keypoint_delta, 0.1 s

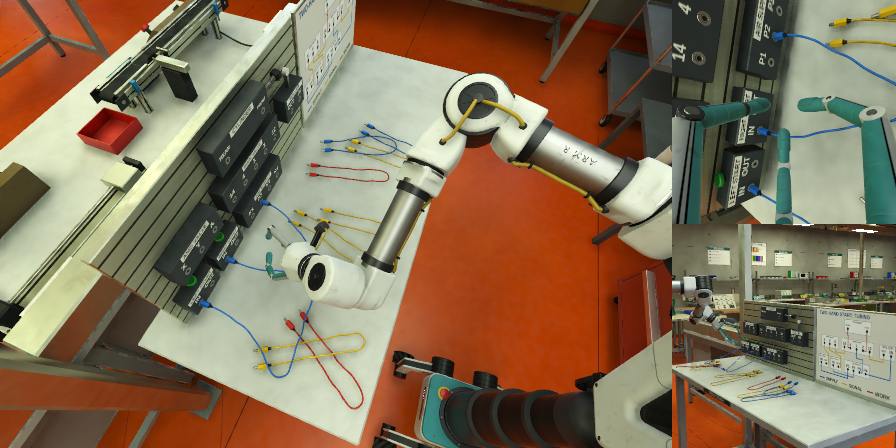R -135 733 350, -49 68 55, 44 74 -52, 36, tips 0 -25 200, 21 12 199, -21 12 200. Base. Camera 899, 2 87 49, 100 -2 0

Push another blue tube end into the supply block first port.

R499502496506503501501497505i500500500m500500501 B500500500
